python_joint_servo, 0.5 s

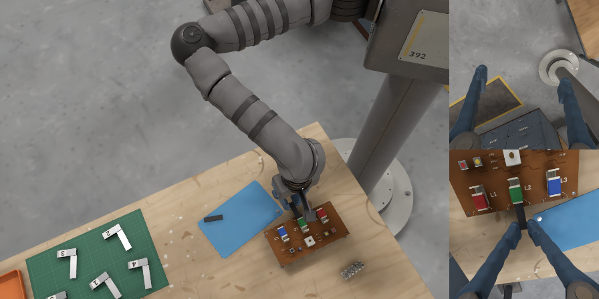R joints 91 56 -103 119 -124 95 -5, 446 -250 901, 1 -1 -100, 65 -76 1, 11. L joints 107 -10 77 108 26 123 36, 351 531 1147, 0 0 -100, 0 -100 0, 124. Camera 816 -235 1925, -41 -19 -89, -30 95 -7
right.servo_j([1.596, 0.973, -1.797, 2.077, -2.169, 1.661, -0.094])
right.gripper.move(0.011)
left.servo_j([1.872, -0.181, 1.345, 1.886, 0.449, 2.153, 0.624])
left.gripper.move(0.124)

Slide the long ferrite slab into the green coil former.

right.servo_j([1.592, 0.935, -1.790, 2.040, -2.163, 1.661, -0.092])
right.gripper.move(0.000)
